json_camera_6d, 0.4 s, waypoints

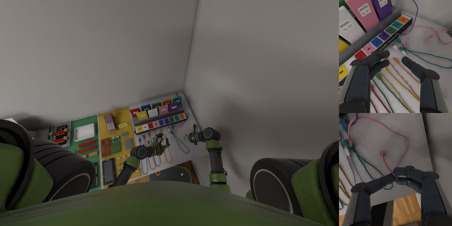R 160 188 899, -1 28 96, 100 -5 2, 0, tips 0 -5 129, 12 5 130, -12 7 131. L -39 173 860, 29 -35 89, 83 55 -6, 25, tips 0 22 145, 12 -21 146, -12 -20 146. Base. Head 3 62. Camera 953, 0 -47 -88
{"right": {"position": [0.160, 0.188, 0.899], "rotation": [-0.050, -0.958, 0.282, 0.999, -0.046, 0.020], "gripper": 0.000, "thumb": [0.000, -0.005, 0.129], "index": [0.012, 0.005, 0.130], "middle": [-0.012, 0.007, 0.131]}, "left": {"position": [-0.039, 0.173, 0.860], "rotation": [0.467, -0.759, -0.455, 0.834, 0.548, -0.058], "gripper": 0.025, "thumb": [0.000, 0.022, 0.145], "index": [0.012, -0.021, 0.146], "middle": [-0.012, -0.020, 0.146]}, "base": [0.000, 0.000, 0.000], "head": [0.049, 1.080]}

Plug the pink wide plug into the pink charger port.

{"right": {"position": [0.165, 0.211, 0.913], "rotation": [-0.050, -0.917, 0.395, 0.999, -0.043, 0.026], "gripper": 0.000, "thumb": [0.000, -0.012, 0.129], "index": [0.012, 0.012, 0.130], "middle": [-0.012, 0.012, 0.130]}, "left": {"position": [-0.039, 0.173, 0.860], "rotation": [0.467, -0.759, -0.455, 0.834, 0.548, -0.058], "gripper": 0.026, "thumb": [0.000, 0.022, 0.145], "index": [0.012, -0.021, 0.147], "middle": [-0.012, -0.021, 0.147]}, "base": [0.000, 0.000, 0.000], "head": [0.048, 1.079]}
